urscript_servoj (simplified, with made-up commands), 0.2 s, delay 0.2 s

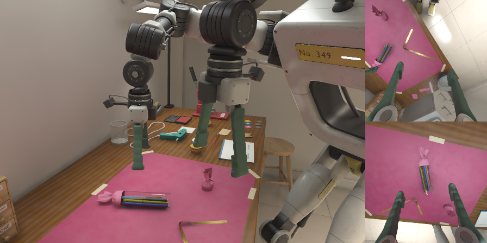R joints 133 20 -112 81 -75 14 -2, 642 -197 928, 0 0 -100, -46 -89 0, 124. L joints 145 13 -105 90 -81 24 166, 579 101 1052, 0 0 -100, 0 100 0, 124. Torso joints 410. Camera 870 501 1296, -43 -83 -34, -89 46 2
right: servoj([2.3187, 0.3473, -1.9475, 1.4064, -1.3049, 0.2488, -0.0345])
right: rq_move(0)
left: servoj([2.5348, 0.2219, -1.8330, 1.5711, -1.4094, 0.4200, 2.8992])
left: rq_move(0)
set_torso([0.410])

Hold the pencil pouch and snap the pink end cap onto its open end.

right: servoj([2.2956, 0.3308, -2.0337, 1.4132, -1.2034, 0.2423, -0.0122])
right: rq_move(79)
left: servoj([2.5396, 0.2400, -1.8695, 1.6673, -1.2651, 0.3933, 2.8299])
left: rq_move(81)
set_torso([0.411])
